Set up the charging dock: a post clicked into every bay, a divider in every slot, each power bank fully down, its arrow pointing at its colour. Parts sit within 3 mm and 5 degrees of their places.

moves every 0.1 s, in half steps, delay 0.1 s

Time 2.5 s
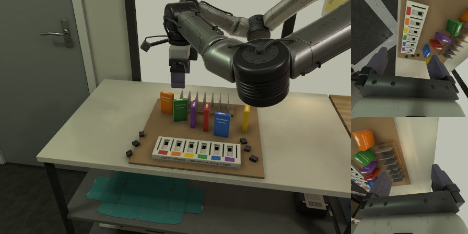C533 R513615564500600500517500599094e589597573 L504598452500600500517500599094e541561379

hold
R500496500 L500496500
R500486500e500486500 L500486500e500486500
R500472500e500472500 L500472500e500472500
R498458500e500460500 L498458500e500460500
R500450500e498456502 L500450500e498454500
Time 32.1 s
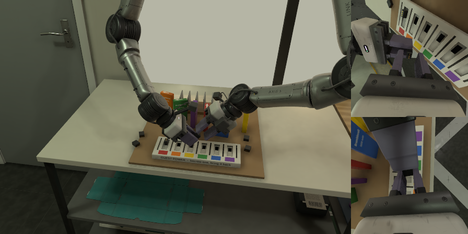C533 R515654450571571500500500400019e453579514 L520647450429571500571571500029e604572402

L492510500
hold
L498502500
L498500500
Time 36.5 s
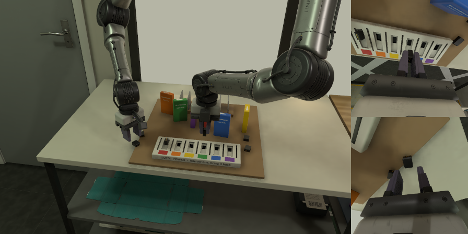C533 R459666472500600500429500430036e441571535 L525651459500600500599500483011e570572400

hold
hold
R500510500 L500524498
R500520500500502500500 L500546498
R500524500 L500560500
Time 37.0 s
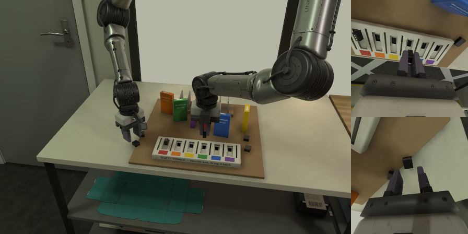C533 R459667472500600500428500430036e441571535 L525654459500600500599500484011e570572400

R500524500 L500558500
R498520500 L500544500
R500514500500500500464 L500526500
R500506500 L502512498
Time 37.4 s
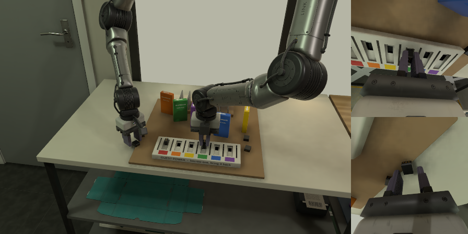C533 R459672472500600500428500431036e444573533 L525664459500600500599500483011e570575406

L504506499e496498499
L500504500
L496504499
L498502502
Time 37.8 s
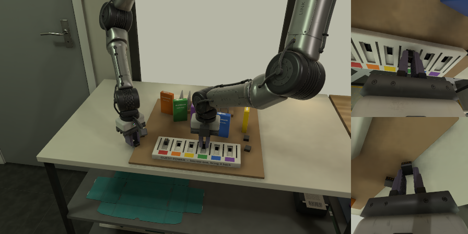C533 R459672472500600500428500431019e444573532 L525666459500600500599500484011e569575406

L500502500
L502502500
hold
hold
hold
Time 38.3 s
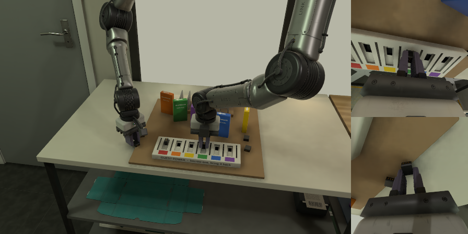C533 R459672472500600500428500431019e444573532 L525666459500600500599500483011e569575407

hold
L500506500
L500512500
L500516500
L500520500
hold
L502520500
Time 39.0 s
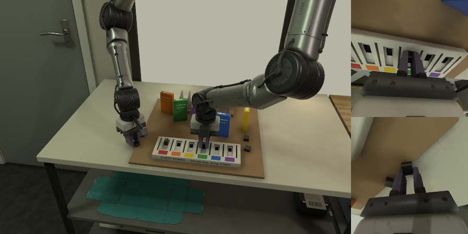C533 R459672472500600500428500431019e444573532 L525666459500600500599500483011e569575407

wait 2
R500486502 L500510500
R504472499498498498500 L500502500500500500513
R522458490489494485500
R548454477479492471500 L500500500
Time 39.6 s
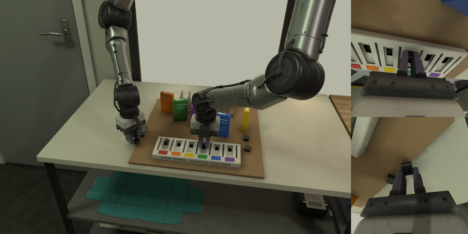C533 R460669472502600499429501430019e443572533 L525666459500600500599500483012e569575407

R568456469471488462500
R581462461466486456500
R588466457462486454500 L500500498
R590470457460488453500 L500498500500500500506
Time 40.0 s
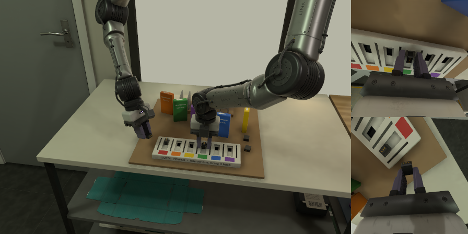C533 R474660465529593480436504424019e440569537 L525666459500600500599500483024e569575407

R584472460464488458500 L500486500
R572476466466490465500 L496468497503502505500
R552482474477494475500 L484452491511512518500
R534488482486498487500 L469442483520522533500
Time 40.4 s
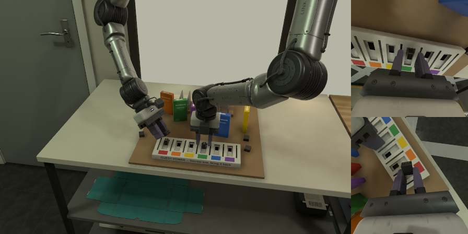C533 R490654457555574462442501418019e439569534 L524662459497600502598503482030e570574405

R518494491495498495500 L455438479525530546500
L444438472526532554500
L439442469525532558500
R500500500 L435446468523530560500
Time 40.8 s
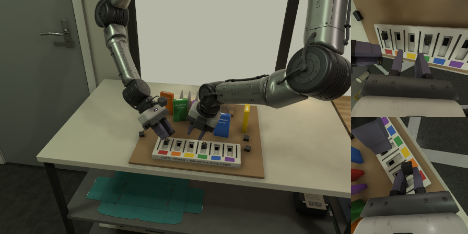C533 R493653455558571460443500418019e440570533 L515649454468592522586538466030e575567392

L438460475518524555500
L444478487512518543500
L455498501507512528500
L468512508504506513500
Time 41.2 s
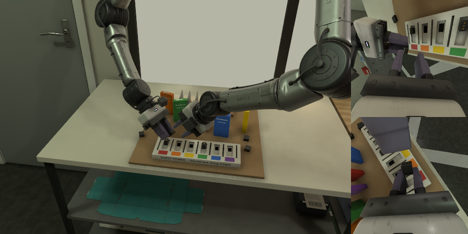C533 R493653455558571460443500418019e440570533 L502643450444573539561568460030e579563387

L482512509
hold
hold
hold
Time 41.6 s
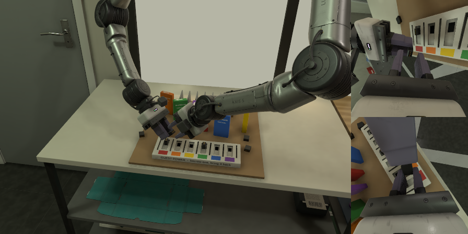C533 R493653455558571460443500418019e440570533 L499644451442571540558571459030e577565389

hold
L495508503
L491514506
L488516510
L488516510500498502500
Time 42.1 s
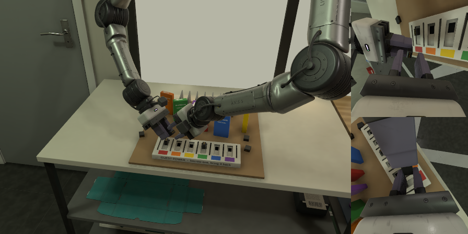C533 R493653455558571460443500418019e440570533 L498646452442571540558570460030e576566390

L490514508
L493510507500500500500
hold
hold
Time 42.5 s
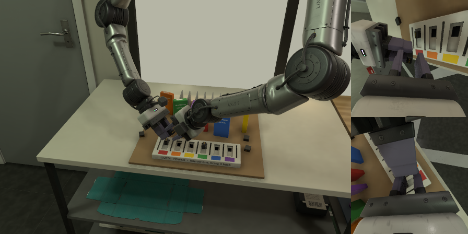C533 R493653456558571460443500418019e440570533 L496648454442571540558571460030e574568393

hold
L502500500500500500470
hold
hold
hold
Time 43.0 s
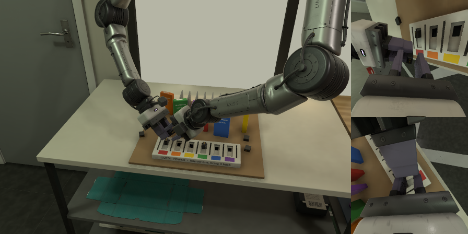C533 R493653455558571460443500418019e440570533 L496648454442571540558571460030e574568393

hold
hold
hold
hold
